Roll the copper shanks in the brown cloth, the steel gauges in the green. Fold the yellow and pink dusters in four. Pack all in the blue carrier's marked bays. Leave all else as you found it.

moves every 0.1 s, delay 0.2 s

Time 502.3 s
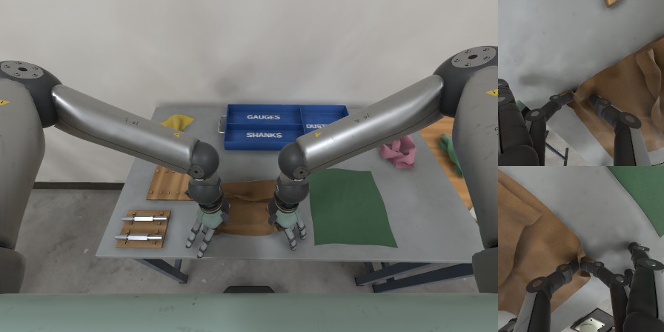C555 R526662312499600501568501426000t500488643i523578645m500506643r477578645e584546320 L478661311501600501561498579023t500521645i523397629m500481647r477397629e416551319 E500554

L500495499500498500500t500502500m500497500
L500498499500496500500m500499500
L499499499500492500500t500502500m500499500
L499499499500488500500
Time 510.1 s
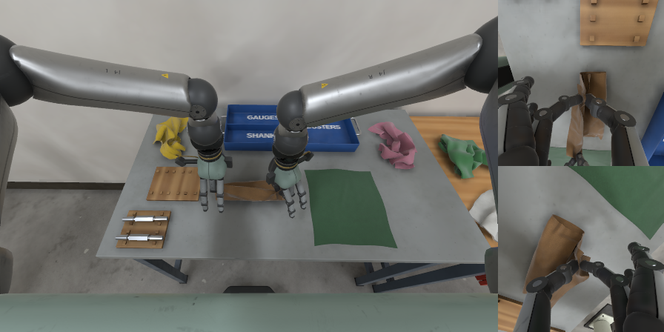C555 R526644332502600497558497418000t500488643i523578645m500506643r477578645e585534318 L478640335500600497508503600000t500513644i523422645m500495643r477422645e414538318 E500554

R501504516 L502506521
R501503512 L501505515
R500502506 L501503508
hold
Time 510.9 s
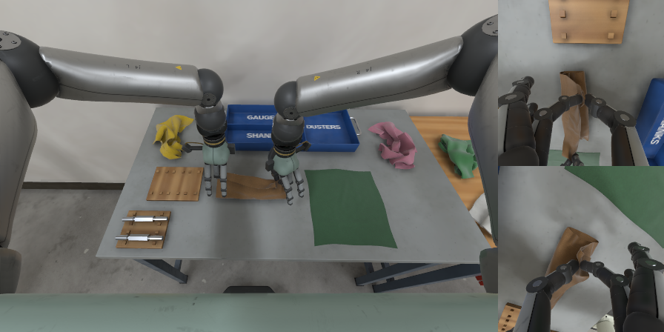C555 R527646342502600497557497418000t500488643i523578645m500506643r477578645e583535319 L479643348500600496508504600000t500513644i523422645m500495643r477422645e419541319 E500554

hold
hold
hold
hold
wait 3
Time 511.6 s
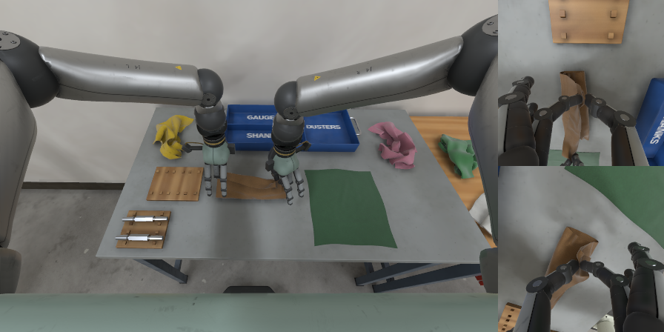C555 R527646342502600497557497418000t500488643i523578645m500505643r477578645e583535319 L479643348500600497508503600000t500513644i523422645m500495643r477422645e419541319 E500554

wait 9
R500501501500501500500 L500501501499500500500
R501503503499502499500 L500503504
R501505506498503499500 L500507508498499501500
R500506509498503499500 L501509510498499501500
R501508510498503499500 L501511511497499500500
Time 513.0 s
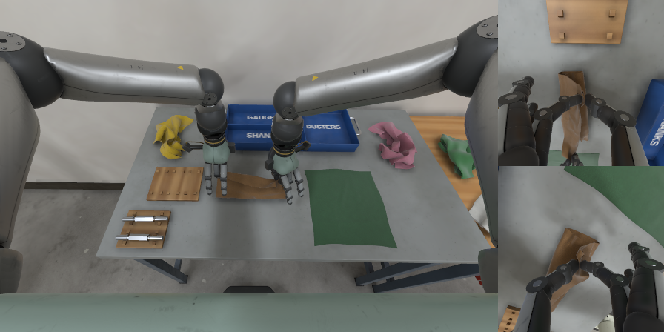C555 R527647343503600496555495417000t500488643i523578645m500506643r477578645e582536319 L478644349500600495508505600000t500513644i523422645m500495643r477422645e420541320 E500554

R501509510498504499500 L501512512497499500500
R501509508498505499500 L500512511497499500500
R500508508498505498500 L501512509497499500500
R500509507498505498500 L501512508497499501500
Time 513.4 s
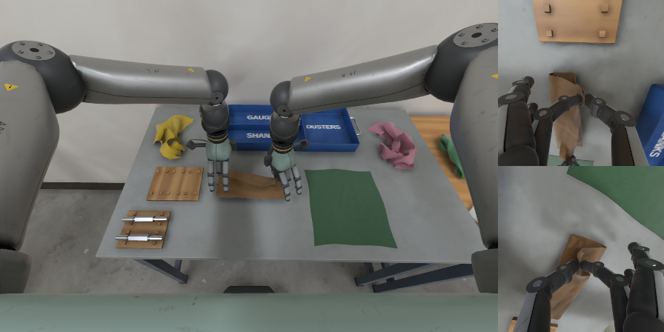C555 R527651348504600492550492414000t500488643i523578645m500506643r477578645e579539320 L479650355499600490506510599000t500513644i523422645m500495643r477422645e426545321 E500554

R500509507498505499500 L500514507496499501500
R501508506498504499500 L500511505497499500500
R501505504499503499500 L501507503498499500500
R500502501500502499500 L500504501
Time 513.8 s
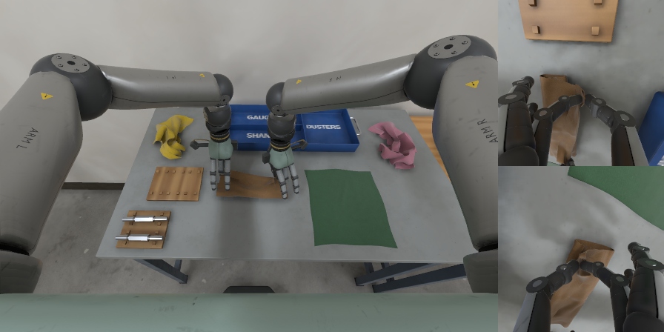C555 R527655351505599488543487411000t500488643i523578645m500506643r477578645e574543322 L479656359499599484504516599000t500513644i523422645m500495643r477422645e433550322 E500554

hold
R500499499500500500500
hold
hold
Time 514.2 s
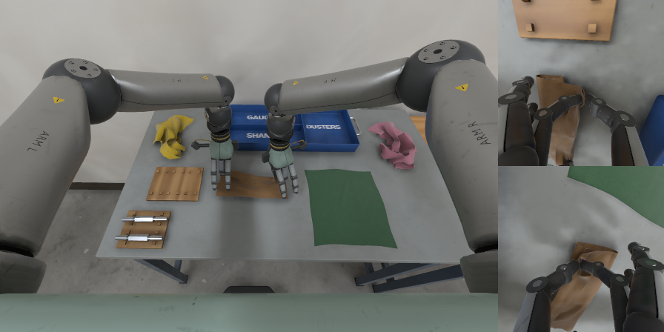C555 R527657352506599487541486410000t500488643i523578645m500506643r477578645e572545322 L479657359499599483504517598000t500513644i523422645m500495643r477422645e436552323 E500554

hold
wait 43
R500500500499502500500 L500500500499500500500
R500501501499503500500 L500502501
R500502502498505499500 L500503502498500500500
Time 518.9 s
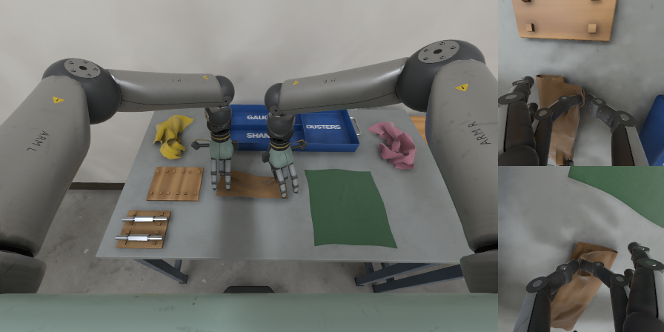C555 R528657352506599487541486410000t500488643i523578645m500506643r477578645e572545322 L479657359499599483504517598000t500513644i523422645m500495643r477422645e436552323 E500554

R500502504497507499500 L500504503498500500500
R500503504497508499500 L501505503498500500500
R500503504498507499500 L501505503498500500500
R501502503498506499500 L501503503498500500500
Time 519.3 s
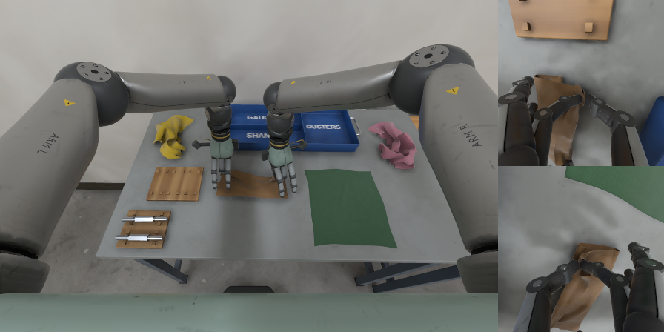C555 R527658354506598483534483408000t500488643i523578645m500506643r477578645e570547322 L479659361499598480504520598000t500512644i523422645m500495643r477422645e439553323 E500554

R501501502498504499500 L501501502
hold
L499500498
hold
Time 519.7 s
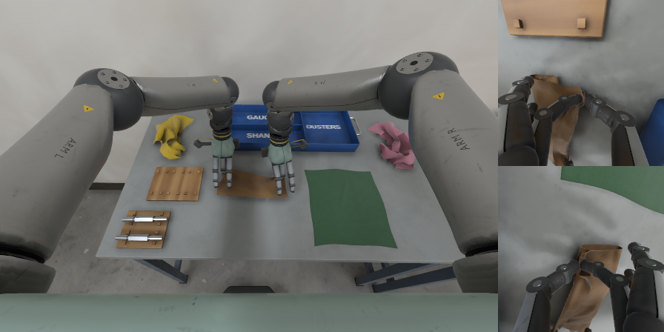C555 R528659355505598479525479406000t500488643i523578645m500506643r477578645e567550323 L480660363499597477504523597000t500512644i523422645m500495643r477422645e444556323 E500554

Rt500512495
L500499499
hold
Rm500486494
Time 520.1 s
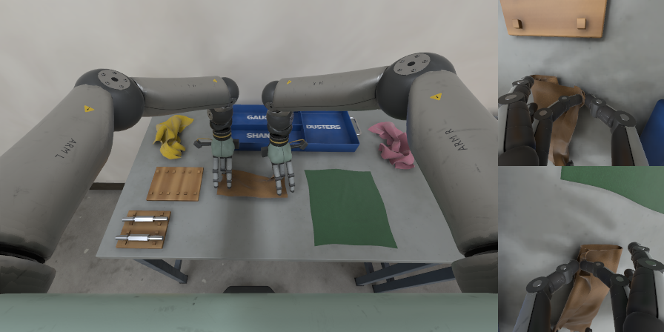C555 R528659356505598479525479406000t500489643i523578645m500506643r477578645e567550323 L480661362499597477504523597000t500512644i523422645m500495643r477422645e444556323 E500554

hold
hold
Rm500485493
hold
Rt500513494
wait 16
R500499499501501500500
R500499499501502500500t500512495m500486494 L499499498501500500500
R500498498501502500500t500508497i500506497m500491497r500506497 L499499498502499500500t500490496i500493497m500509496r500494497
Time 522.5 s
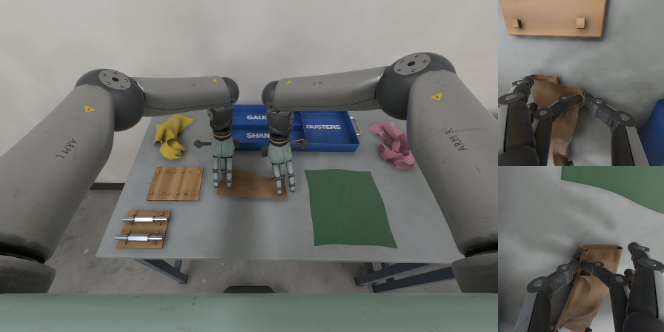C555 R528659356505598479525479405000t500489644i523578645m500506643r477578645e567550323 L480661363499597477504523597000t500512644i523422645m500495643r477422645e444556323 E500554

R500498498501503500500t500501500i500514492m500501501r500517491 L500499498503499500500t500498499i500485491m500499501r500486492
R500498498501503500500t500494501i500523485m500510503r500520488 L500499498504499500500t500503501i500477485m500492503r500477485
R500498498501504501500t500497501m500508503r500516489 L499498499504499500500t500504501m500491503
R500498497501505501500t500493501i500512491m500510502r500511491 L500498499503498500500t500507501m500489503r500488491
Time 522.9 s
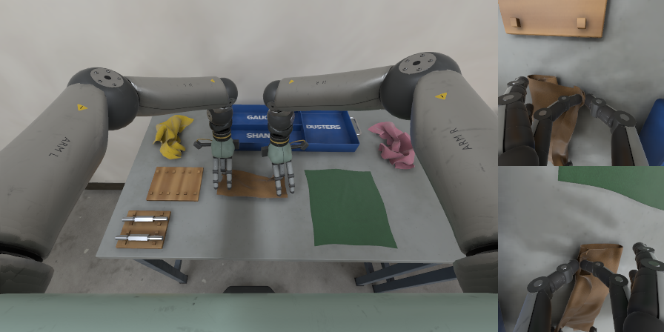C555 R528659356504598481521480404000t500488644i523586641m500506644r477588640e568549323 L480661363499598481503519598001t500513644i523413640m500494644r477413641e442555323 E500554

R501498497501505500500t500498500m500503500 L500498499503498500500t500503500i500496496m500495501
R501497498502504500500t500495500m500504500 Lt500504500m500495500
R499497498502505500500t500499500m500501500 L500499499m500498500
R497498497502506500500t500496500m500504500e501499500 L501500500501500500500
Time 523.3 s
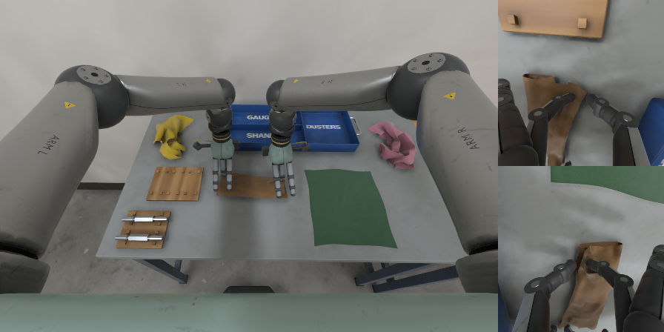C555 R528658355503598482515482403014t500483645i523603629m500515646r477602630e571549322 L480660363499599485501515599016t500517645i523399630m500484647r477397629e438554323 E500554

R494498497502507500500t500498500m500501500 L501500500
R491497498502507500500t500495500m500504500 L502499501
R490498497501507500500t500498500m500501500 L502499501
R491499497501505500500t500496500m500504500 L502500501
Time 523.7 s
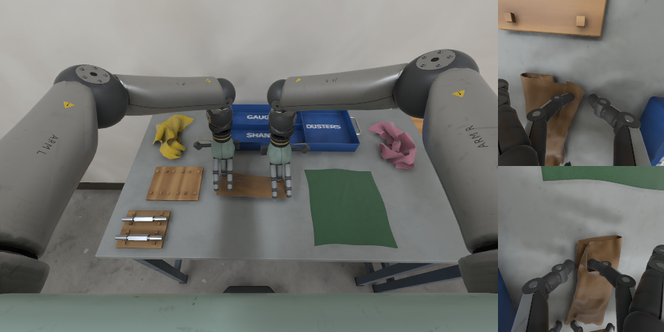C555 R526657355501599485505485401020t500480645i523603629m500518647r477603629e573548322 L480660363500599486501514599019t500519645i523398629m500482647r477397629e438554323 E500554

R494499499501503500500t500494500m500507500 L501499502
R496500503m500506500 L501499503
R498500507 L501500504t500499500m500501500
R499501512 L501500505
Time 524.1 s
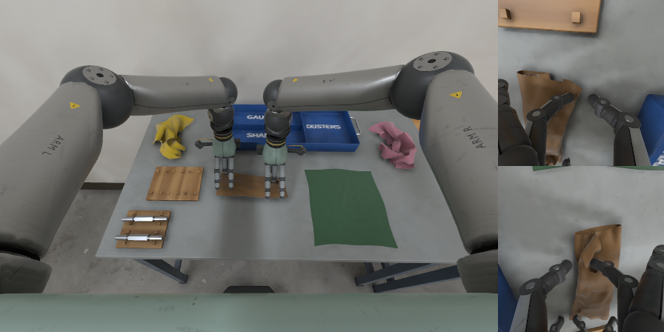C555 R523657355500599486498486401030t500476645i523603629m500523647r477603629e572549322 L481660365499599486501514599020t500520645i523398629m500482647r477397629e440555323 E500554

R499502515 L500500506
R498502516 L500500506t500497499i500501501m500505498
R499501515 L500500505t500499500i500499500m500501500
R499501511 L500499503t500498500i500500501m500504499
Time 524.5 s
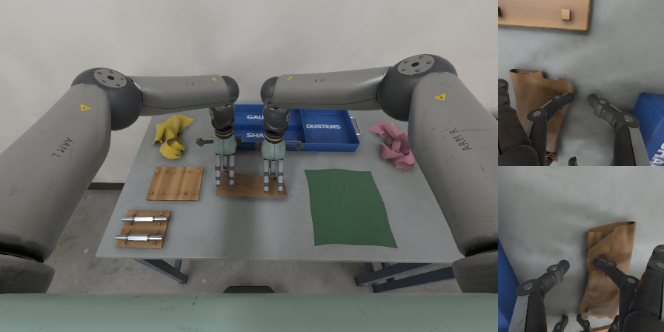C555 R522658361500599486499486401035t500473645i523603629m500526647r477603629e567550323 L481661368500599486501514599018t500519645i523398629m500483647r477397629e443555323 E500554

R500500507 L500498501t500500501m500499501
R501495504 L500495500i500501501
R501491501 L499490498
R502487500 L499485496i500499499
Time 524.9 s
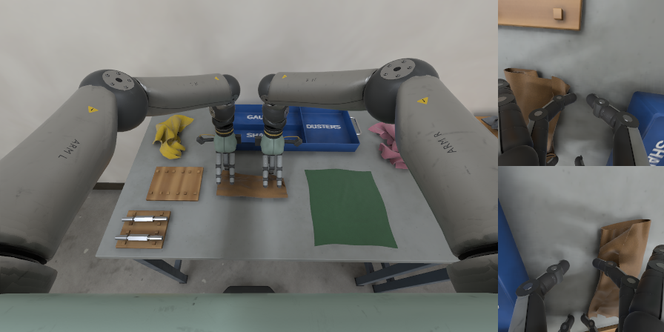C555 R522658365500599486499486401035t500473645i523603629m500526647r477603629e562552323 L482660370500599486501514599014t500517645i523398630m500485646r477397629e446556323 E500554

R502485499 L498483496
R502487499 L499485497
R502490499 L499489497
Li500498498
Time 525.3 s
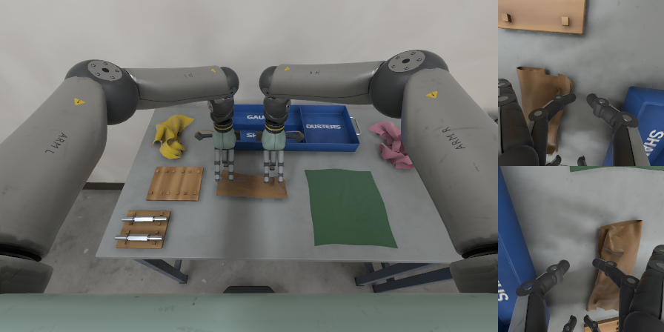C555 R522653366500599486499486401035t500473645i523603629m500526647r477603629e563549323 L481655369500599486501514599015t500518645i523399630m500485647r477397629e443552323 E500554

hold
R500499498 L500499498
hold
hold
hold
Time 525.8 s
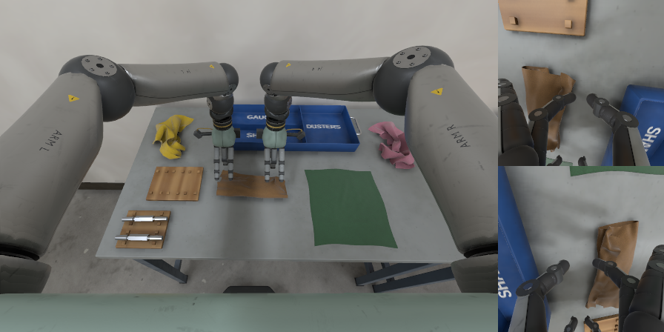C555 R523651366500599486499486401035t500473645i523603629m500526647r477603629e564547323 L481653369500599486501514599015t500518645i523399631m500485647r477397629e442551323 E500554

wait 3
R500498498501500500500t500498500m500501500 L500498496t500503500m500497500e502498500
R500497496e502498500 L499496495501500500500t500501500m500498500e499496500
R501495494502500500500t500498500m500502500 L498494494502500500500t500504500m500495500e493495501
R501493494503500500500 L499492493503500499500t500501500m500499500
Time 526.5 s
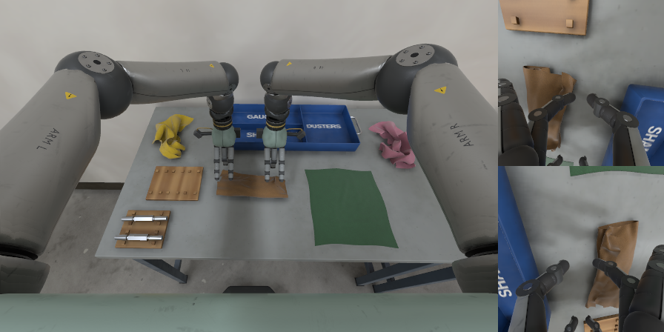C555 R523650366500599487498487401036t500472645i523603629m500526647r477603629e565546323 L481651368500599486501514599018t500519645i523399631m500483647r477397629e442549323 E500554

R502493491504500500500t500498500m500503500 L498491490504500500500t500504500m500496500
R501491490504500500500t500499500m500501500 L498489489504500500500t500501500m500499500
R502491489504500500500t500497500m500503500 L498489487504500500500t500504500m500496500
R502490488504500500500t500499500m500501500 L498488486504500500500t500501500m500499500
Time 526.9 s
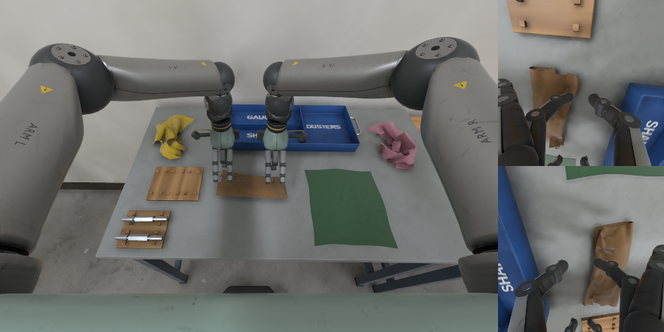C555 R523648363500600492499492400040t500470645i523603629m500528647r477603629e570544322 L481649365500600491501509600024t500521645i523399631m500480647r477397629e436546323 E500554

R501491486504499501500t500497500m500503500 L498490485503500500500t500504500m500496500
R501492486503499500500t500499500m500501500 L498491484503500499500t500501500m500499500
R501493486502500500500t500497500m500503500 L498492483503500499500t500504500m500496500
R500493485502500500500t500499500m500501500 L497494482502500500500t500501500m500499500
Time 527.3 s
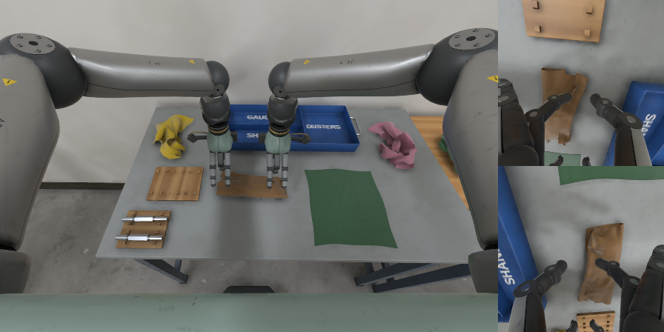C555 R524645358500600498499498400044t500468645i523603629m500530647r477603629e577541321 L480645360500600497501503600029t500524645i523399631m500477647r477397629e427543321 E500554

R501495482t500496500m500504500 L496496478t500504500m500497500
R501497479t500498500m500501500 L496498474t500501500m500499500
R501498473t500495500m500504500 L496499465t500504500m500496500
R500497467t500499500m500501500 L494499457t500501500m500499500
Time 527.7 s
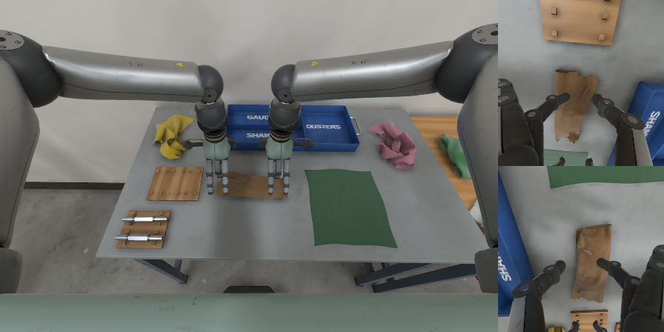C555 R524642352500600500499500400049t500466645i523603629m500533647r477603629e582539320 L478643352500600500501500600034t500527646i523399631m500475647r477397629e420541320 E500554

R499497462t500496500m500504500 L493499450t500504500m500497500e484498494
R500498460t500499500m500501500 L493499446t500501500m500500499
R500499462500500500500t500495500m500504500 L494499449t500504500m500496500
R500499466t500498500m500501500e505498498 L494499455t500500499m500499500
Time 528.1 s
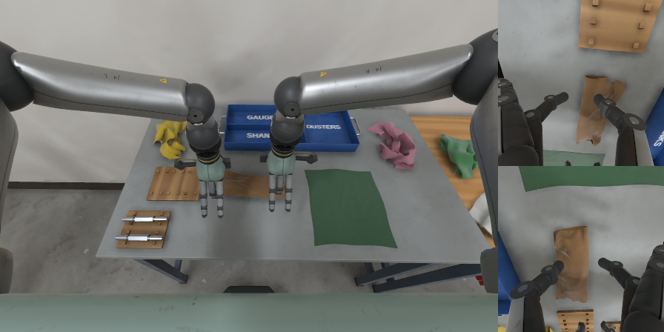C555 R524642337500600500499500400054t500463645i523603629m500535647r477603629e587539318 L476643332500600500501500600039t500529646i523399631m500472647r477397629e412541317 E500554

R500499475t500495500m500504500 L496499467t500504499m500496500
R501499483t500494500m500506500 L497499477t500506499m500494500
R500499491 L499499488t500510500m500491500
Lt500511500m500489500
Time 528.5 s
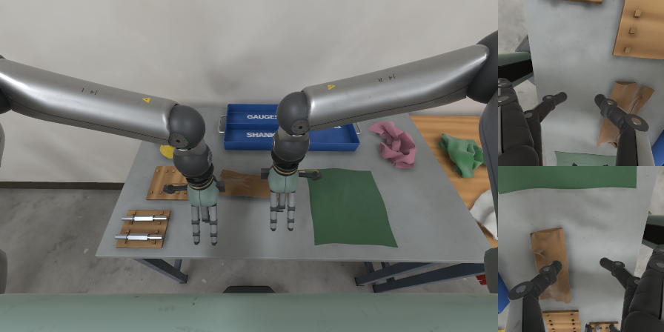C555 R524641325500600501499501400060t500460645i523603629m500538647r477603629e589538318 L474642316501600500501499600044t500532645i523399631m500470647r477397629e407541315 E500554

R500499499 Lt500509500m500491500
Lt500506500
hold
hold
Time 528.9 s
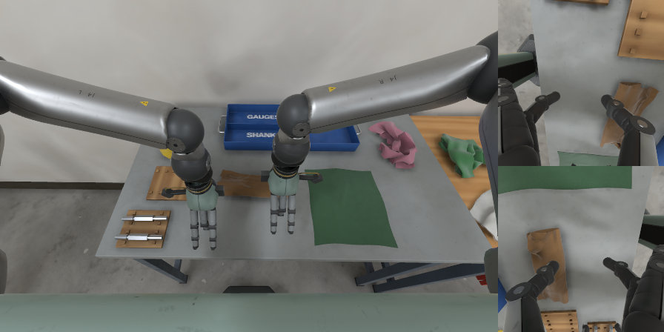C555 R524641324500600500499500400069t500456645i523603629m500543647r477603629e589538317 L473642314500600500501500600066t500542645i523399631m500459647r477397629e407541315 E500554

hold
L501500500
hold
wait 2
Lt500502500i500499499m500498500r500502501
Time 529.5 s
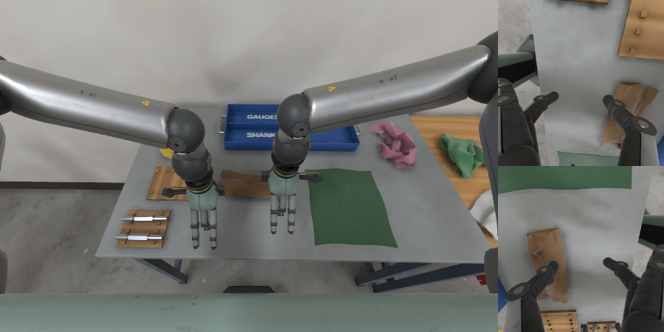C555 R524641324500600500499500400069t500456645i523603629m500543647r477603629e589538317 L473642314500600500501500600069t500544645i523399631m500457647r477397629e407541315 E500554

Lt500510502i500506504m500491501r500508506
Lt500520503i500516511m500484502r500517512
L500499499t500524501i500522513m500475500r500523514
Lt500521499i500515508m500481500r500521512
Li500507502m500486498
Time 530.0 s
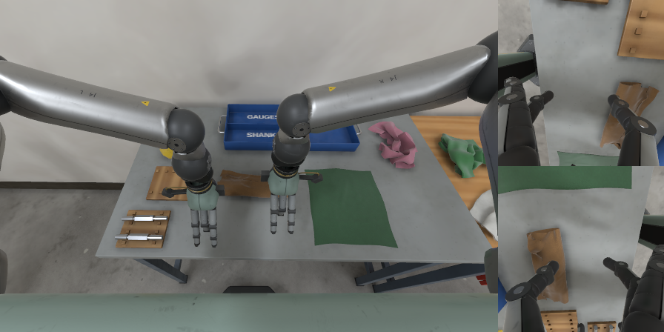C555 R524641324500600500499500400069t500456645i523603629m500543647r477603629e589538318 L473642314500600500501500600094t500557648i523412640m500445648r477409638e407541315 E500554

Lt500509498m500493499
Li500498498m500496499
Lt500503499i500501499r500501500
Rt500498500i500499501m500502500r500499501
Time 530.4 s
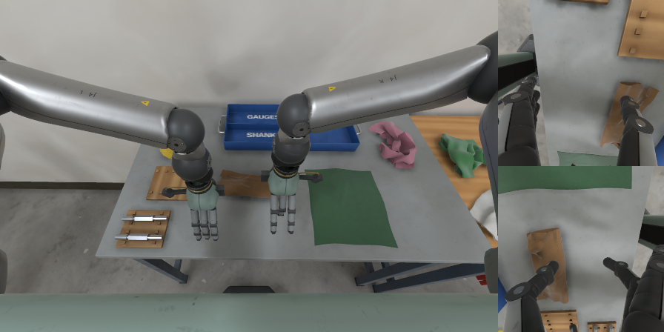C555 R524641324500600500499500400069t500456645i523603629m500543647r477603629e589538318 L473642314500600500501500600126t500574646i523425647m500427647r477425647e407541315 E500554

Rt500490502i500492506m500509501r500492506
Rt500480502i500482512m500516502r500482513
Rt500476501i500479513m500525500r500476515
Rt500479499i500480511r500479512
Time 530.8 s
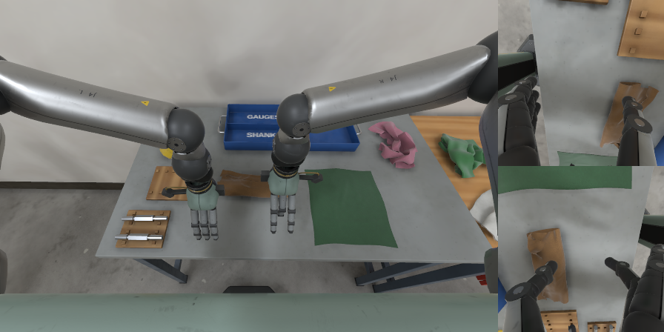C555 R524641324500600500499500400079t500451646i523598633m500548647r477598632e589538317 L473642314500600500501500600126t500576645i523426646m500426647r477426647e407541315 E500554

Rm500514499
Rt500492498m500508499
Rm500504499
Rt500497499
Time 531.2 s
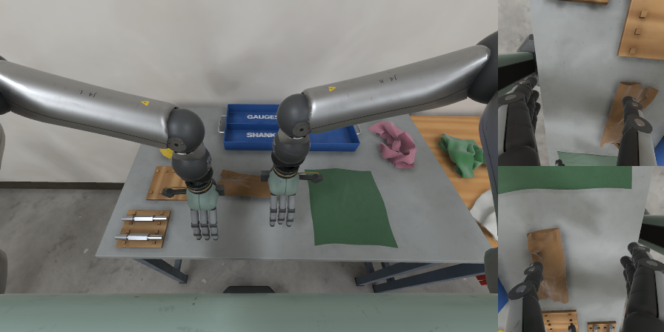C555 R524641324500600500499500400126t500428646i523576646m500572647r477576646e589538317 L473642314500600500501500600126t500576645i523426646m500426647r477426647e407541315 E500554

B499503500
Ri500499500 B497512500
B495525499
B492538499
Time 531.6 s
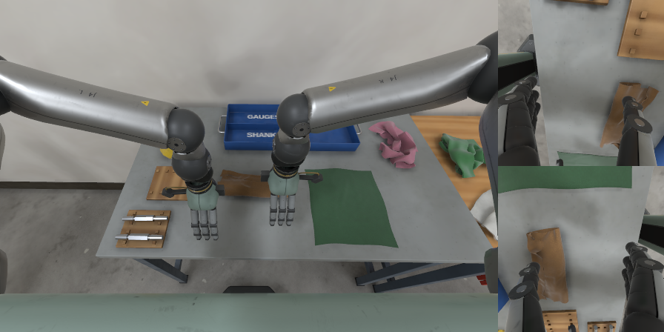C555 R523641324499600500499500400126t500424645i523575646m500574647r477575647e589538317 L473642314500600500501500600126t500576645i523426646m500426647r477426647e407541315 E500554

B490548499
B488555499
B488558499
B488560498
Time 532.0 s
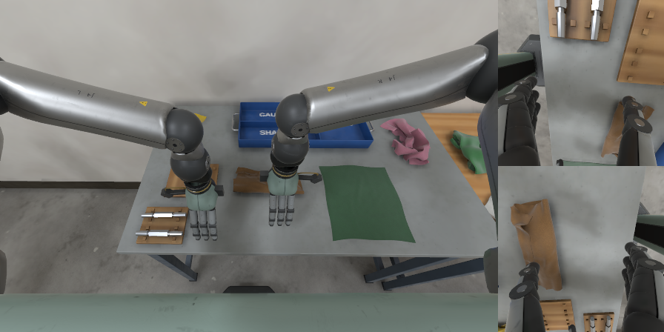C555 R523641323500600500499500400126t500424645i523574646m500574646r477575647e591538318 L473642314500600500501500600126t500576645i523426646m500426647r477426647e409541315 E500554

B488558498
B489551499
B491542500
B493532500
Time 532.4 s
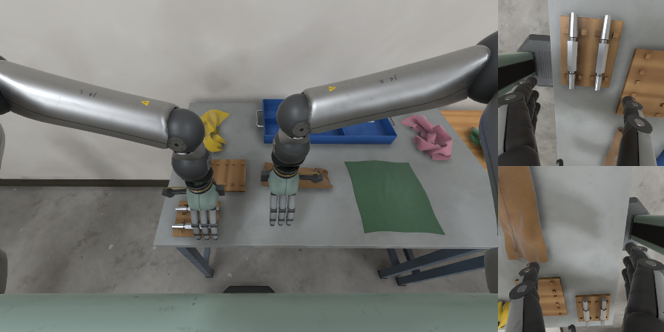C555 R524641324500600500499500400126t500424645i523574646m500574646r477575647e593538318 L474642314501600500501500600126t500576645i523426646m500426647r477426647e410541316 E500554

B496519499
hold
hold
hold
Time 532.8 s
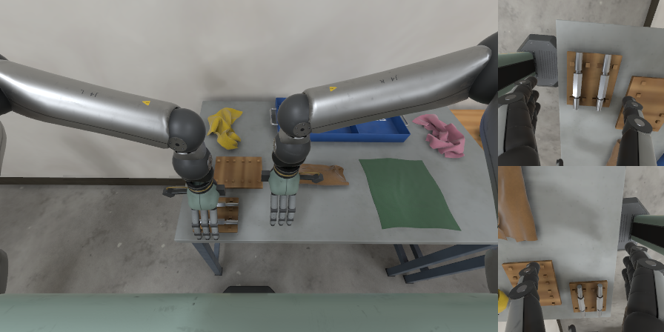C555 R525641324500600500499500400126t500424645i523574646m500574646r477575647e592538318 L475642315501600500501500600126t500576645i523426646m500426647r477426647e410541316 E500554

hold
hold
hold
hold
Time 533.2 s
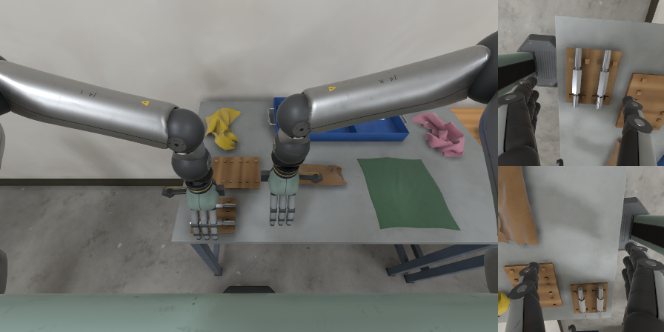C555 R523641324500600500499500400126t500424645i523574646m500574646r477575647e588538317 L473642314500600500501500600126t500576645i523426646m500426647r477426647e406541315 E500554

hold
hold
Rt500502500i500498500m500498500r500497500 Lt500497500i500502500m500502500r500502500
Rt500504502i500498501m500498501r500497501 Lt500497501i500502501r500502501
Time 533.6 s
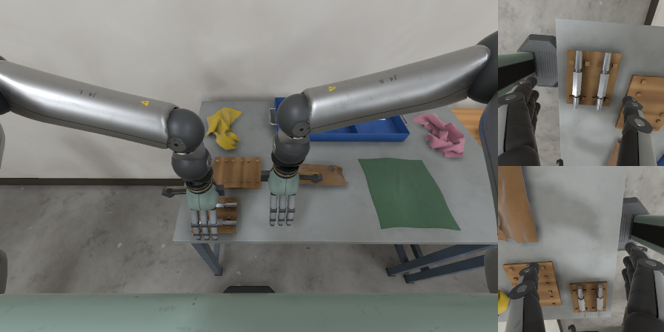C555 R524641324500600500499500400126t500424645i523574646m500574646r477575647e589538318 L473642314500600500501500600126t500576645i523426646m500426647r477426647e407541315 E500554

Rt500500499i500499500m500499500r500500499 Lt500500499i500501500m500500499r500501500
Rt500501500i500499500m500499500r500499500 Lt500500499i500501500m500499500
Rt500505502i500497501m500497501r500497501 Lt500495502i500503501m500502501r500503501
Rt500501500i500499500m500499500r500498500 Lt500498500i500501500m500503500r500501500
